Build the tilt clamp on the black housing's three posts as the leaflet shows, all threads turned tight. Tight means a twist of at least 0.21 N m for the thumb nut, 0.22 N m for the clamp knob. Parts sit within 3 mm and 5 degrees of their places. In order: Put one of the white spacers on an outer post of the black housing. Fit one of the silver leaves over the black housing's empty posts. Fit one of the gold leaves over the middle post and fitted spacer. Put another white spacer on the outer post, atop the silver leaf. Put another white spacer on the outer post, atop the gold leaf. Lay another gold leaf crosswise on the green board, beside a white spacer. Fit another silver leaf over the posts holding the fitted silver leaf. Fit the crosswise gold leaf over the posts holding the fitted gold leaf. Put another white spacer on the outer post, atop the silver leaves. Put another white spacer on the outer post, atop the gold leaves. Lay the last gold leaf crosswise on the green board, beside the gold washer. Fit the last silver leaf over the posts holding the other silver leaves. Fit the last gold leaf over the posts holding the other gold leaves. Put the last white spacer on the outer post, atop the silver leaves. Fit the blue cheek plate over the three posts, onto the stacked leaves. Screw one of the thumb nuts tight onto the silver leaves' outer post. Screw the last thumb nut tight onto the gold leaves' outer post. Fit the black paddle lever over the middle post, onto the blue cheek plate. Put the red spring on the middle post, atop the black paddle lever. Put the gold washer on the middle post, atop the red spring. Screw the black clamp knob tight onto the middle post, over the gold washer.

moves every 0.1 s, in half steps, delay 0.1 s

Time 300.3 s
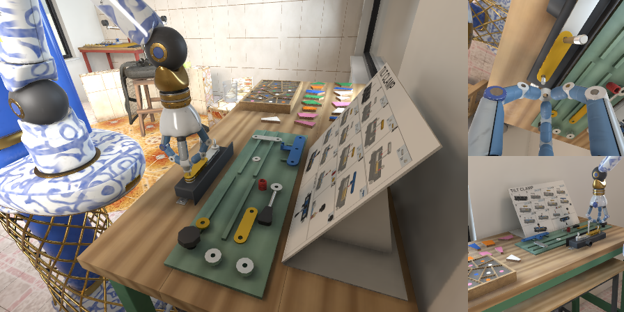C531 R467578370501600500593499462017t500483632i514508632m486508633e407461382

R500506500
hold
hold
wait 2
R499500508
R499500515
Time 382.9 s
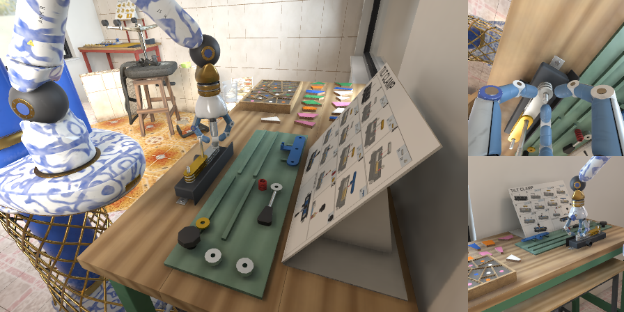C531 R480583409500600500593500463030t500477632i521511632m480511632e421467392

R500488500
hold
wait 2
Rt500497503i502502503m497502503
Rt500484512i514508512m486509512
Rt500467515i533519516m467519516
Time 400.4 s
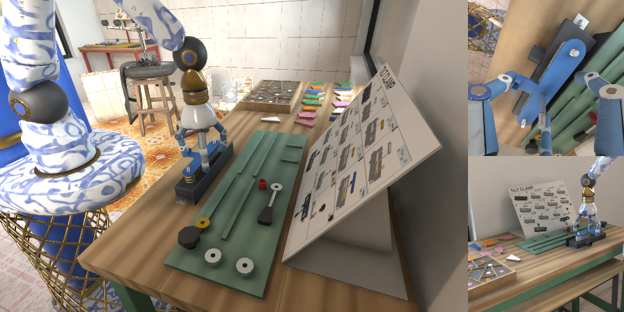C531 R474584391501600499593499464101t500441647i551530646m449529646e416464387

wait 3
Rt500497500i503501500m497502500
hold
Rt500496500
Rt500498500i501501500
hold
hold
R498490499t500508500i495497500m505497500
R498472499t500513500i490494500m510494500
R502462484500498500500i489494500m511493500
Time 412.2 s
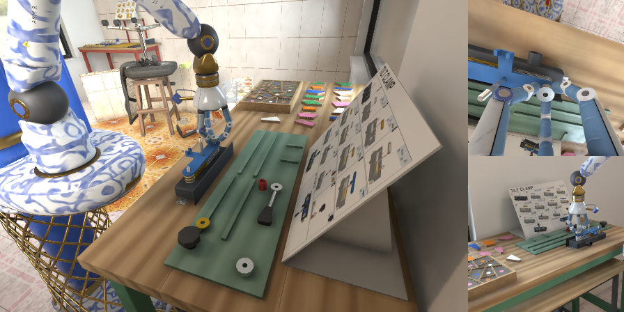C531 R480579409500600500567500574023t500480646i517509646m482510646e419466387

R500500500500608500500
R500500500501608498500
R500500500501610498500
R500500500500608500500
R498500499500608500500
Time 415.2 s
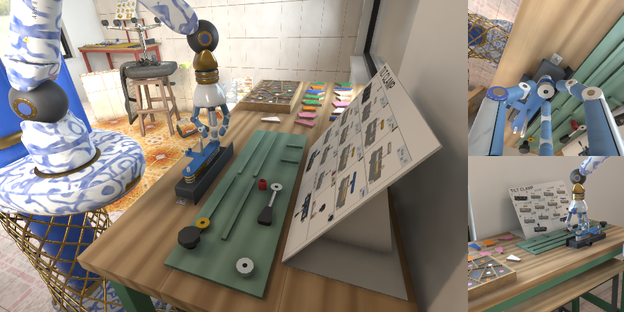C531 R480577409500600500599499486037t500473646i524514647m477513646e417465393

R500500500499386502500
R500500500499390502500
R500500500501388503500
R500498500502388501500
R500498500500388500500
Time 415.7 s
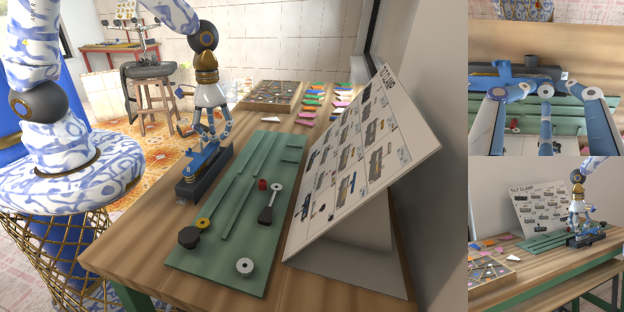C531 R480577409500600500561500579037t500473646i524514647m477513646e418465388

R500500500500386500500
R500500500499388502500e508506473
R500500500499386502500
R500500500500388500500
R500500500500386500500
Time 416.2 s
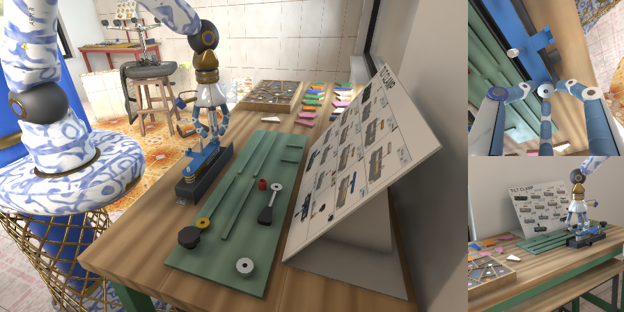C531 R480577409500600500471500596037t500473646i524514647m477513646e419466383

R501504498500386500500
R501506498499388502500
R500508500499388502500
R500508500500394500500t500503500i497498500m502499500
R498504499500412500500t500505500i495497500m504498500
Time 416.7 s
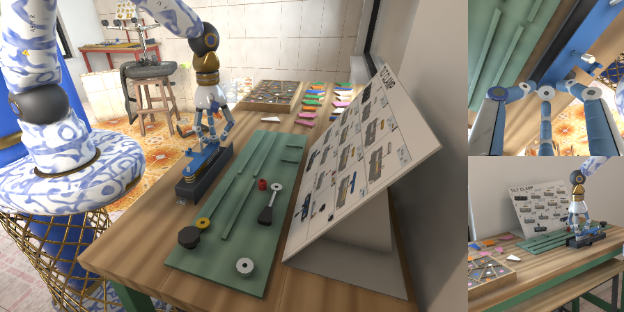C531 R480578409500600499401500512037t500474646i523514647m477513646e422470374

R498500499500434500500
R500500500500464500500t500505500i495497500m504498500
Rt500505500i495497500m504498500
Rt500500501i495497500m504498500
Rt500502499i497498498m502499499
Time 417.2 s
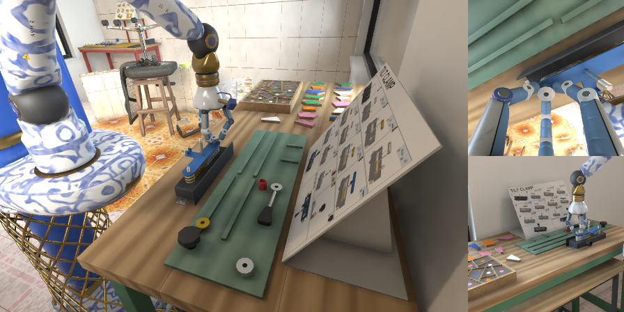C531 R480579409500600500402500481026t500480647i518511647m482511647e423471371

R500500500500504500500t500506497i492495496m507496497
R499500502502524501500t500511495i487493493m511493494
R497500501502550501500t500511495i486492492m513492493
R497500501500578500500i485493492
R499498502500602500500i485494493
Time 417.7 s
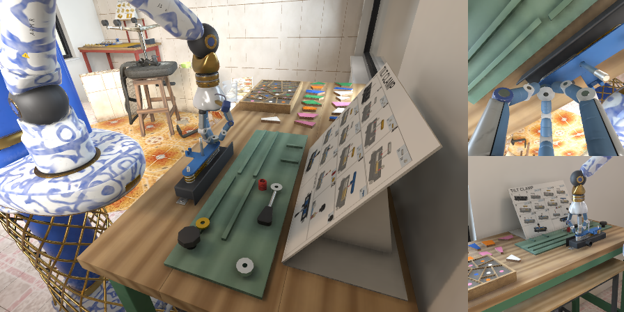C531 R480579409500600500401500516023t500480646i518508646m483510646e422470374

R499498502500612500500m511492494
R499498502500612500500
R499498502500614500500
R499498502500612500500
R499498502500614500500
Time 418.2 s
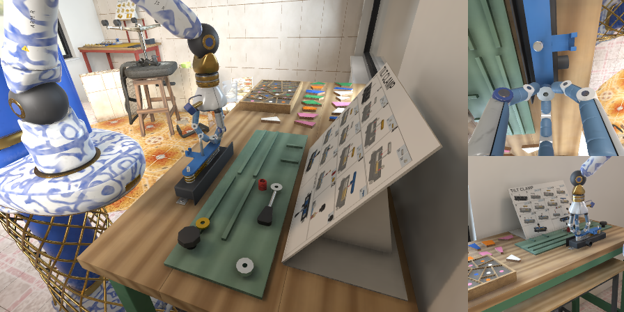C531 R480579409500600500465500594023t500480646i517508646m483510646e420467382

R499498502500612500500
R499498502498612499500
R500498500498614499500i486496493
R500498500500612500500
R500498500501612498500
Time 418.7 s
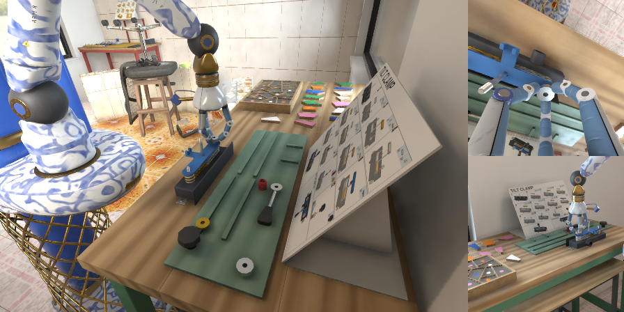C531 R480579409500600500556500583023t500480646i517509646m482510646e419466388

R500498500501614498500
R500498500500612500500
R500498500500612500500
R500498500500614500500
R498498499500614500500
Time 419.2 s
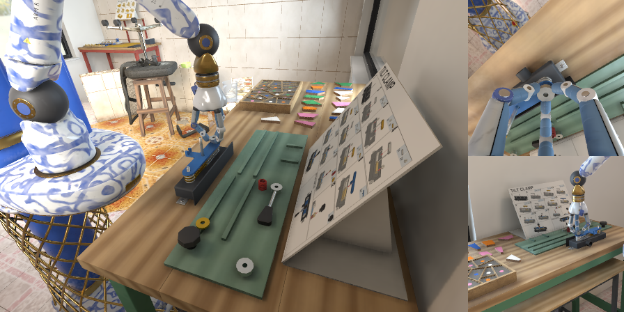C531 R480579409500600500598500481023t500481646i516510646m482510646e418465394

R498498499500612500500
R498498499498612499500
R498498499498612499500
R498498499500612500500
R498498499500612500500
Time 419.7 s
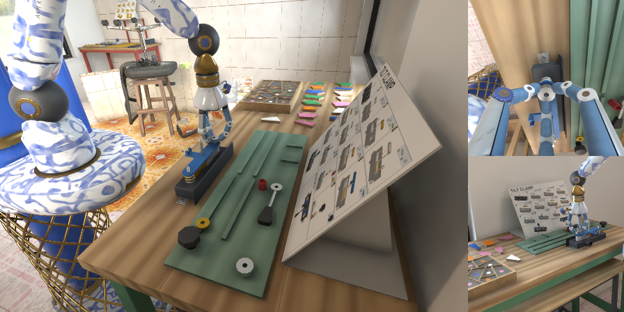C531 R480579409500600500531500405023t500481646i517510646m483511646e417465399

R498498499500612500500
R496498499498612499500
R496498500498614499500
R496498500500610500500t500507497i489496495m509493495
R496498500500590500500t500502499i496499499m503498499
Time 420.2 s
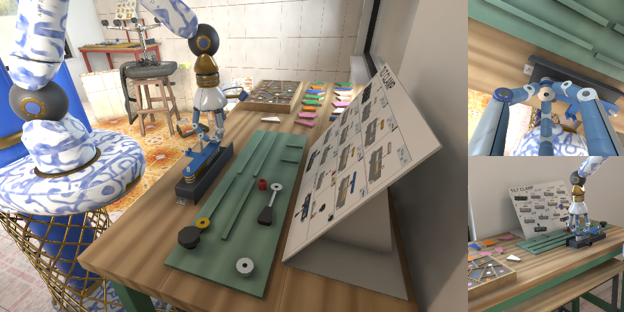C531 R480579409500600500441500419023t500481646i517510646m483511646e417465402

R496498500500562500500t500499500i500501500m499500500
R497498501500510500500t500499500i501501500m498501500
R497500501499462502500t500499500
R497498501499424502500t500498500i501502500m497501500
R498496499500400500500t500496499i503503499m496502500
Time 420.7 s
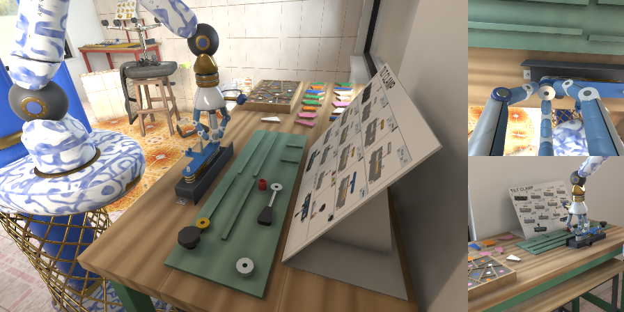C531 R480579409500600500430500429028t500478647i520511647m481511646e416465404

R501494498500388500500t500495499i504503499
R501492498500388500500t500496500
R500494500502386501500i502501501m498501501
R500496500502386501500
R500498500500386500500
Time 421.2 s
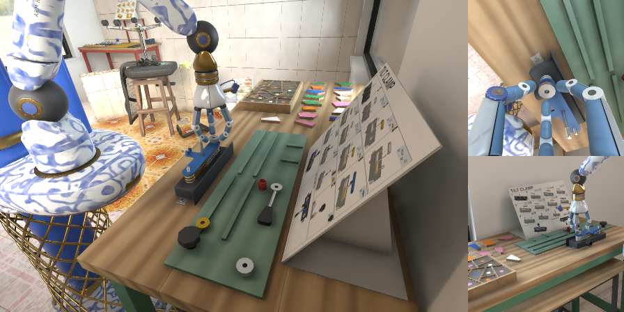C531 R480577409500600500526500403038t500473646i524514646m477513646e416465399

R500498500500388500500
R500498500500390500500
R500500500500388500500
R500500500499388502500
R500500500499386502500
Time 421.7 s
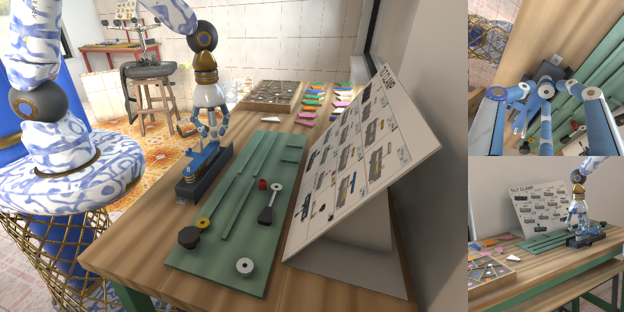C531 R480577409500600500599500486038t500473646i524514647m477514647e417465394

R501500498502388501500
R499500497502386501500
R500500500500390500500
R500500500500388500500
R500498500499386502500
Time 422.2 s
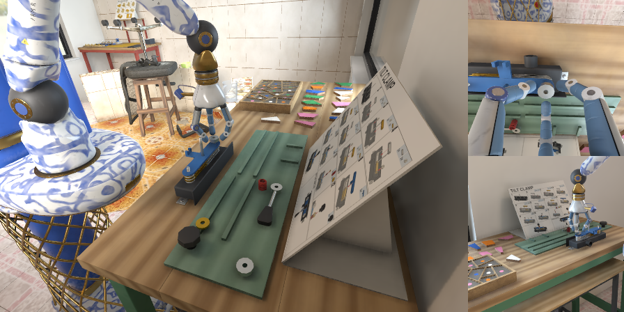C531 R480577409500600500561500579038t500473646i524514647m477514647e418465389

R500498500499388502500
R500500500500390500500
R500500500500388500500
R500500500500388500500
R500500500500388500500e507508469
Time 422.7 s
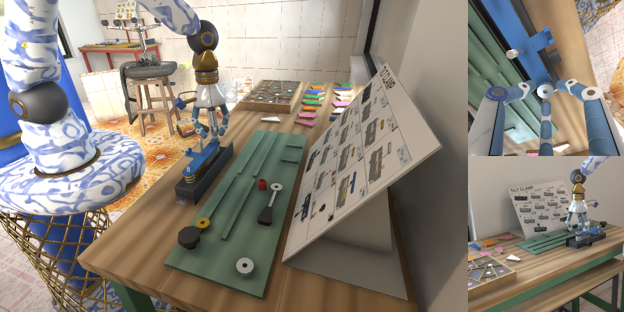C531 R480577409500600500470500596038t500473646i524514647m477514647e419466385

R500504500500388500500
R500506500502388501500
R500508500501388503500
R501506498500392500500t500502501i497498500m503498500
R500504500500412500500t500504501i495497500m505497500
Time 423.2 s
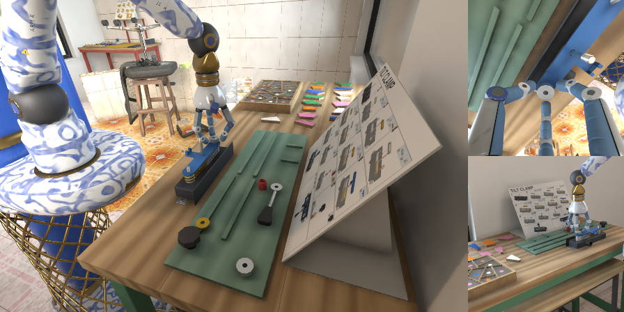C531 R480579409500600500401500511038t500473646i523514647m477514647e422469375

R498502499500436500500t500505500i495497499
R500500500500466500500t500506500i494497500m505497500
R500500500500490500500t500506500i495497500m505497500
Rt500506500i495497500m505497500
Rt500503499i496498498m505497498
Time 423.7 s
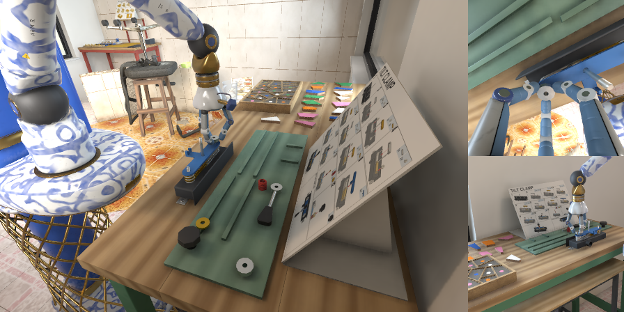C531 R480579409500600500402500481025t500479648i518510648m482511648e423471372

R500500500500504500500t500507496i491495494m510494494
R500500500500524500500t500511494i486492492m515492491
R498500499501548498500i486492492m515492492
R498498499501578498500m514492493
R498498499500602500500m513492493
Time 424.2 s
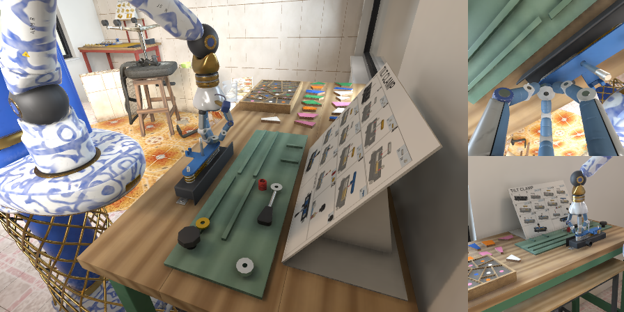C531 R480579409500600500400500507023t500480647i517509646m483510646e422470374

R500498500500610500500
R498498499500610500500
R498498499500612500500
R498498499500614500500
R498498499500612500500
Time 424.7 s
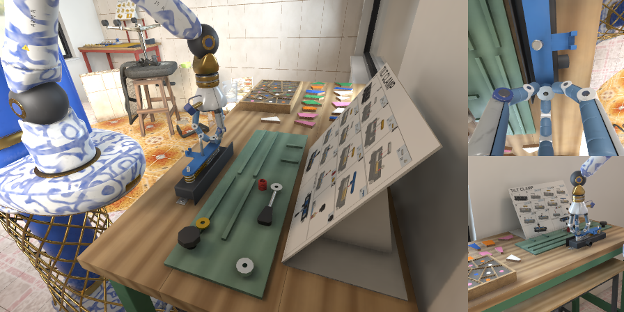C531 R480579409500600500456500590023t500480647i517509646m483509646e420467382

R498498499500612500500
R498498499500612500500
R497498501500612500500
R497498501500612500500
R497498501500614500500
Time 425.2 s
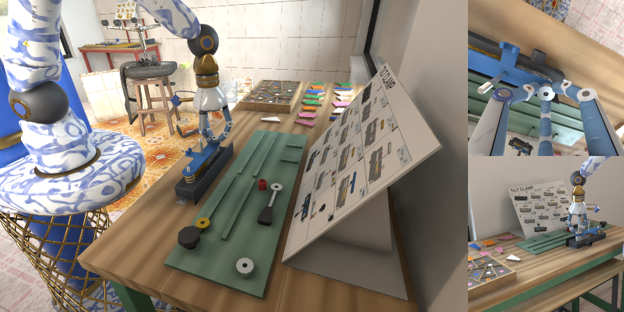C531 R480579409500600500556500583023t500480646i517510646m483509647e419466388

R497498501500614500500
R497498501500614500500
R497498501500612500500
R497498501500612500500
R497498501500614500500
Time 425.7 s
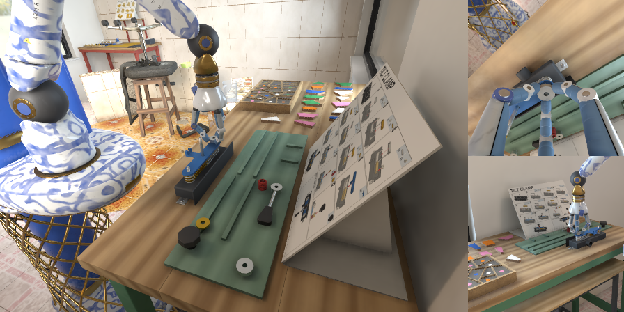C531 R480579409500600500598500480023t500481646i517510646m483510647e418465394

R497498501500612500500
R499498502500614500500
R499498502500612500500
R499498502500612500500
R499498502500612500500
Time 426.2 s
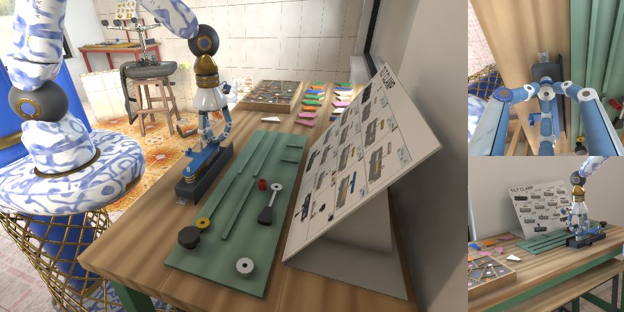C531 R480579409500600500541500409023t500481646i517510646m483510647e418465398

R499498502498614499500
R499498502498612499500
R497498501500610500500
R498498499500610500500t500507497i489494495m510494495
R498498499500590500500t500503499i496498499m503498499
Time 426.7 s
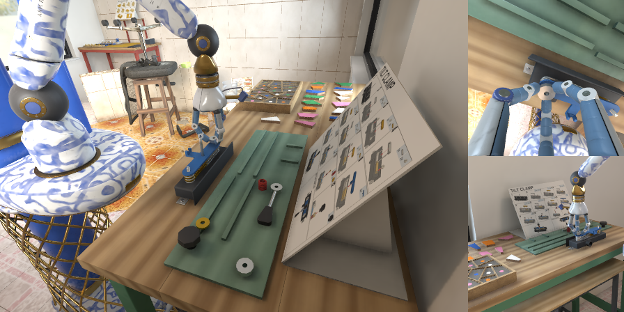C531 R480579409500600501441500419023t500481646i518510646m484510646e417465403

R500498500498562499500t500499500i500501500m499500500
R500498500498512499500i500501500m498501500
R498500499500464500500t500499500i501502500m498501500
R498498499500424500500t500498500i501501500m498501500
R500496500500396500500t500495500i504503500m495503500
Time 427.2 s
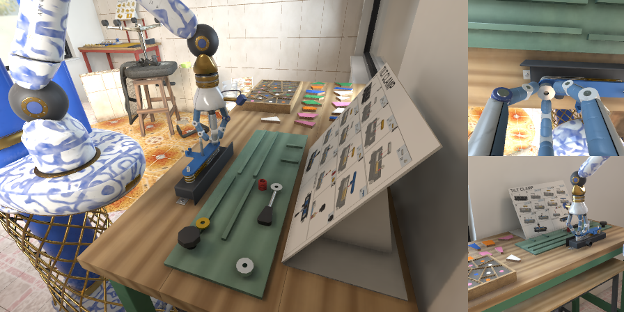C531 R480579409500600500429500429028t500478647i520511647m482511647e416465404

R500494500500388500500t500495500
R500492500502386501500i504502499m496502500
R500492500502388501500i501500500
R501494498500388500500m499500500
R500498500500388500500
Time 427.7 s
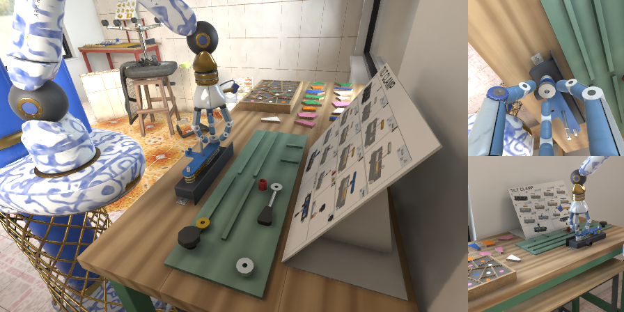C531 R480577409500600500526500403038t500473647i524514647m477514647e416465400

R500500500500388500500
R500500500500388500500
R500500500499388502500
R500500500499388502500
R501500498500388500500
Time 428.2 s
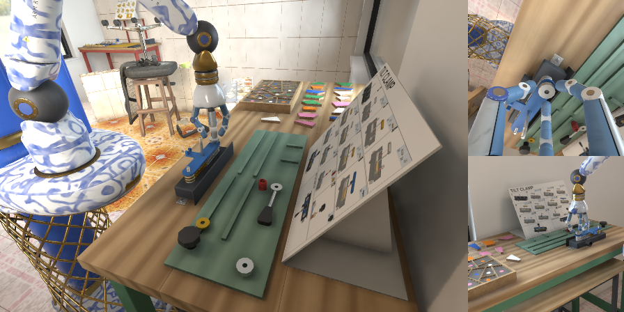C531 R480577409500600500599500485038t500473647i523513647m477514647e417465395

R501500498502386501500
R500498500502386501500
R500500500500388500500
R500500500500388500500
R500500500500388500500
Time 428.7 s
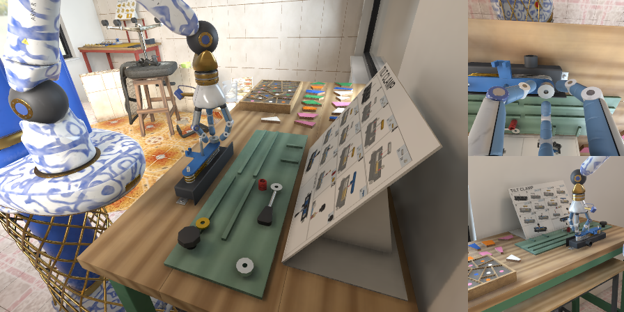C531 R480577409500600500569500572038t500473647i523513647m477514647e418465391

R500500500500386500500
R498500499500388500500
R500498500499388502500
R500498500499386502500
R500500500500386500500
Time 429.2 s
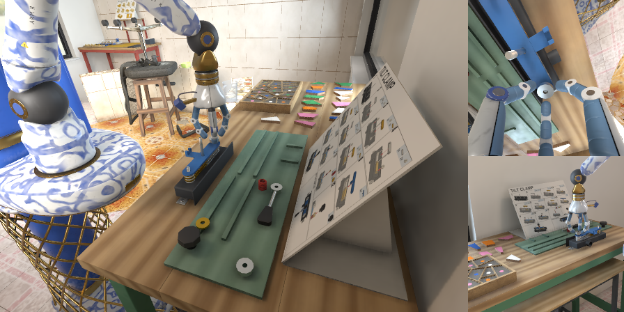C531 R480577409500600500471500596038t500473647i523513647m477514647e419466385

R500504500500386500500
R500506500500388500500
R500508500500388500500
R498508499500392500500t500503500i497498500m503498500
R500504500500412500500t500506500i495497500m505497500
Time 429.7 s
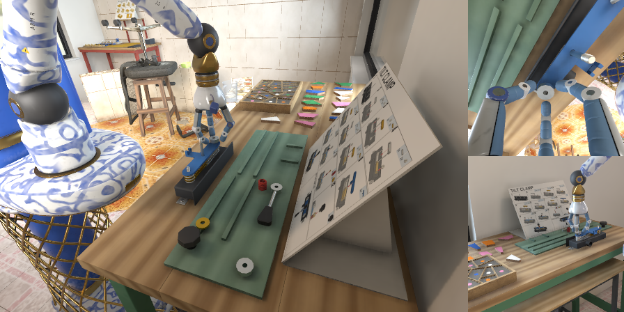C531 R480579409500600500402500521038t500473647i523513647m477514647e421468378

R500500500500438500500
R500500500500466500500t500506500i495497500m505497500
Rt500506500i495497500m505497500
R500500500t500501500i499500500m505497500
Rt500503498i496498498m503498498
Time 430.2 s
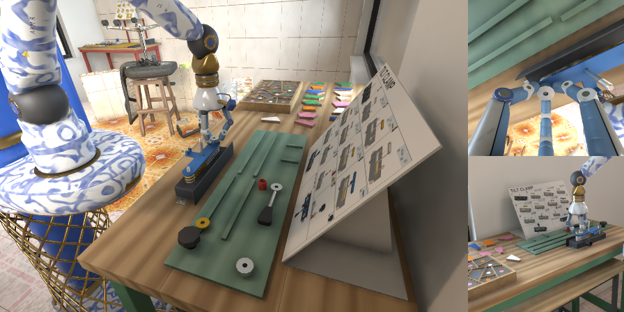C531 R480579409500600500402500481025t500479648i518511648m483510648e422470374

R500500500502504501500t500507496i491494495m508495495
R500500500502524501500t500510496i488492494m510494494
R500500500500548500500
R500500500500578500500
R500498500500600500500i489494495
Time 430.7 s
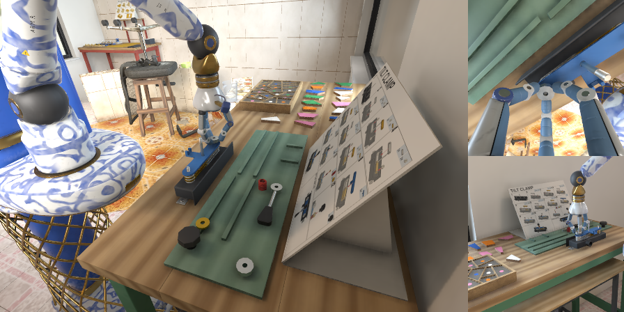C531 R480579409500600500400500507023t500480647i517510647m484510646e422469375

R500498500500612500500m509493495
R500500500500612500500t500511496i487493494m510492495
R498500499500612500500t500512495i486492493m512491494
R498500499500612500500m512490493
R500498500500614500500
